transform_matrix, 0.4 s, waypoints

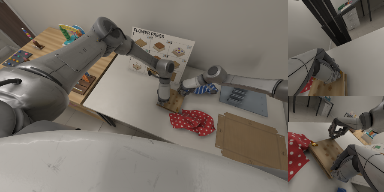R 544 -177 51, 0 -1 -100, -9 100 -1, 1, tips 17 40 134, 25 51 133, 8 64 136, -11 44 68. L 458 -26 53, 1 0 -100, 98 21 1, 0, tips 18 -46 134, 25 -57 136, 6 -52 132, -11 -46 60. Base. Camera 119 10 736, 46 9 -88, 19 -98 0
right matrix: -0.996 -0.086 -0.001 0.544 -0.086 0.996 -0.010 -0.177 0.002 -0.010 -1.000 0.051; gripper: 0.001; thumb: 0.017 0.040 0.134; index: 0.025 0.051 0.133; middle: 0.008 0.064 0.136; ring: -0.011 0.044 0.068
left matrix: -0.206 0.978 0.009 0.458 0.979 0.206 0.002 -0.026 0.000 0.010 -1.000 0.053; gripper: 0.000; thumb: 0.018 -0.046 0.134; index: 0.025 -0.057 0.136; middle: 0.006 -0.052 0.132; ring: -0.011 -0.046 0.060
base: 0.000 0.000 0.000

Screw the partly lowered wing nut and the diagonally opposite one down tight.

right matrix: -0.999 0.036 0.004 0.546 0.036 0.999 0.001 -0.175 -0.004 0.001 -1.000 0.051; gripper: 0.000; thumb: 0.021 0.070 0.120; index: 0.023 0.044 0.130; middle: 0.006 0.046 0.127; ring: -0.011 0.045 0.063
left matrix: -0.207 0.978 0.000 0.457 0.978 0.207 0.002 -0.026 0.002 0.001 -1.000 0.051; thumb: 0.021 -0.073 0.120; index: 0.021 -0.041 0.128; middle: 0.005 -0.044 0.128
